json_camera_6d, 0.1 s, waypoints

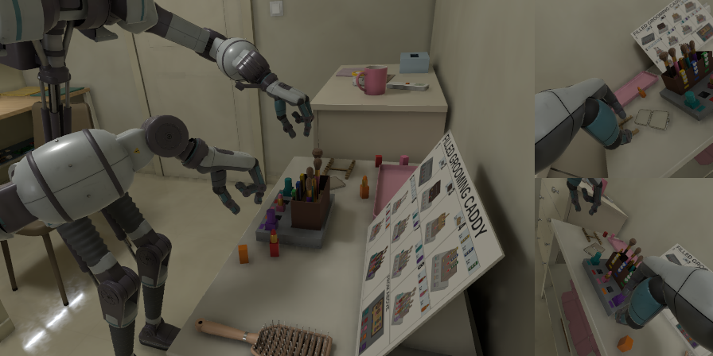R -49 56 853, 25 85 46, 91 -37 20, 20, tips 21 30 153, 23 86 155, 9 55 93. L 100 -146 1144, 27 91 32, -84 5 54, 14, tips 21 -34 153, 23 -82 154, 9 -54 92. Base. Camera 528, -7 -90 -44
{"right": {"position": [-0.049, 0.056, 0.853], "rotation": [-0.339, -0.369, 0.866, 0.908, -0.370, 0.198], "gripper": 0.020, "thumb": [0.021, 0.030, 0.153], "index": [0.023, 0.086, 0.155], "middle": [0.009, 0.055, 0.093]}, "left": {"position": [0.100, -0.146, 1.144], "rotation": [-0.475, 0.416, -0.775, -0.839, 0.053, 0.542], "gripper": 0.014, "thumb": [0.021, -0.034, 0.153], "index": [0.023, -0.082, 0.154], "middle": [0.009, -0.054, 0.092]}, "base": [0.000, 0.000, 0.000]}

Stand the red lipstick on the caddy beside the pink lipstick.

{"right": {"position": [-0.024, 0.076, 0.821], "rotation": [-0.128, -0.404, 0.906, 0.950, -0.311, -0.004], "gripper": 0.020, "thumb": [0.021, 0.029, 0.153], "index": [0.022, 0.086, 0.155], "middle": [0.009, 0.055, 0.092]}, "left": {"position": [0.100, -0.145, 1.145], "rotation": [-0.485, 0.410, -0.772, -0.833, 0.052, 0.551], "gripper": 0.014, "thumb": [0.021, -0.034, 0.152], "index": [0.023, -0.082, 0.154], "middle": [0.009, -0.054, 0.093]}, "base": [0.000, -0.001, -0.001]}
